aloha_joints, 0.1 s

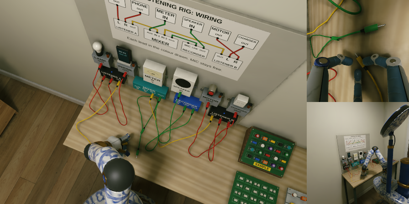R joints -1 29 45 136 95 -51 144, 424 140 10, 49 -27 -83, -72 42 -56, 27, tips 0 -21 132, 19 10 133, -19 11 133. Torso joints 461. Base. Camera 199 -93 1282, 35 13 -93, 38 -92 1
[-0.013, 0.499, 0.780, 2.365, 1.653, -0.892, 2.506, 0.19, 0.000, -0.021, 0.132, 0.019, 0.010, 0.133, -0.019, 0.011, 0.133, 0.461, 0.000, 0.000, 0.000]

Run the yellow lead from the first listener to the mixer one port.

[-0.026, 0.508, 0.778, 2.345, 1.700, -0.922, 2.524, 0.19, 0.000, -0.021, 0.132, 0.018, 0.010, 0.132, -0.019, 0.010, 0.133, 0.461, 0.000, 0.000, 0.000]
